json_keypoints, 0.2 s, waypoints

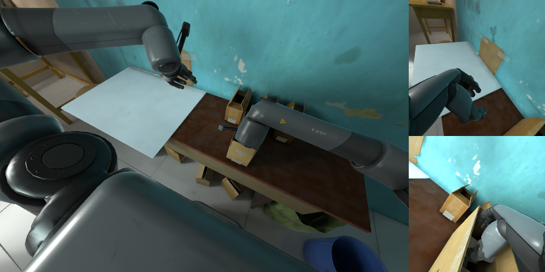R 517 25 666, 24 -2 -97, 97 -1 24, 59, tips 17 9 124, 27 85 125, 6 85 125, -16 85 121. L 520 301 821, 57 -34 -75, -20 -94 28, 36, tips 17 -20 124, 26 -73 125, 6 -73 124, -15 -73 121. Camera 114 32 1136, 51 25 -82, 44 -90 0
{"right": {"points": [488.0, 27.6, 782.6, 478.3, 26.0, 656.6, 555.4, 24.8, 675.7], "thumb": [16.9, 9.0, 124.0], "index": [27.0, 84.9, 125.0], "middle": [5.6, 85.0, 124.7], "ring": [-16.0, 85.3, 121.2]}, "left": {"points": [451.1, 341.8, 910.4, 514.0, 274.3, 828.8, 525.1, 326.9, 813.0], "thumb": [16.7, -20.3, 123.6], "index": [25.9, -72.7, 124.9], "middle": [5.6, -72.9, 124.3], "ring": [-14.9, -73.2, 121.1]}}

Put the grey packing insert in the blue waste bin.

{"right": {"points": [488.6, 26.4, 757.5, 478.8, 25.0, 631.4, 556.0, 24.1, 650.5], "thumb": [17.0, 8.7, 124.0], "index": [26.9, 85.1, 124.9], "middle": [5.6, 84.9, 124.7], "ring": [-16.5, 85.1, 121.2]}, "left": {"points": [451.1, 341.6, 910.7, 514.1, 274.2, 829.1, 525.2, 326.7, 813.4], "thumb": [16.6, -20.2, 124.1], "index": [25.5, -72.9, 124.9], "ring": [-15.4, -73.1, 121.1]}}
